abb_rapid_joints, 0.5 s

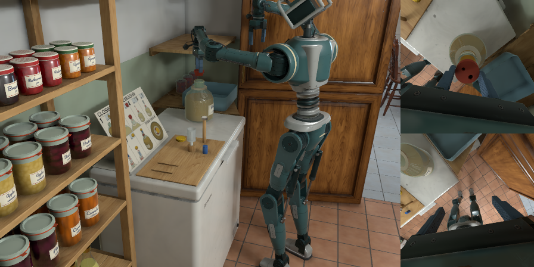R joints 124 33 -91 98 -59 103 -112, 399 -121 444, 0 0 -100, 0 -100 0, 110. L joints 96 24 -83 61 91 -101 96, 585 171 302, -1 0 -100, 85 -52 -1, 53. Torso joints 499. Base. Camera -842 1729 817, 62 -68 -40, -74 -67 0
T_ROB_R: MoveAbsJ [124.1,33.4,-91.2,98.0,-58.9,102.9,-112.1], vmax, fine, tool0;
T_ROB_R: g_MoveTo 110.0;
T_ROB_L: MoveAbsJ [95.9,23.6,-83.5,60.8,90.6,-100.9,96.3], vmax, fine, tool0;
T_ROB_L: g_MoveTo 53.1;
Set_torso [499.1];
Set_base [0.0,0.0,0.0];

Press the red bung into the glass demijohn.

T_ROB_L: MoveAbsJ [94.7,23.6,-83.6,61.1,90.0,-99.6,96.5], vmax, fine, tool0;
T_ROB_L: g_MoveTo 48.1;
